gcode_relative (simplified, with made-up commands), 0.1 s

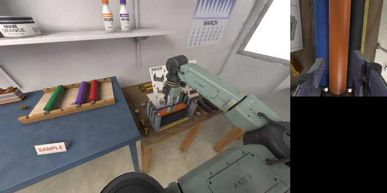R 595 -263 952, 0 -1 -100, -99 -16 0, 44. Base. Head -15 39. Camera 238 -23 1355, 74 -21 -64, -27 -96 0

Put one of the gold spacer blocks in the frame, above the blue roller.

G91 G1 X-1.8 Y10.9 Z15.7 A0.0 B0.0 C5.6 S44.0
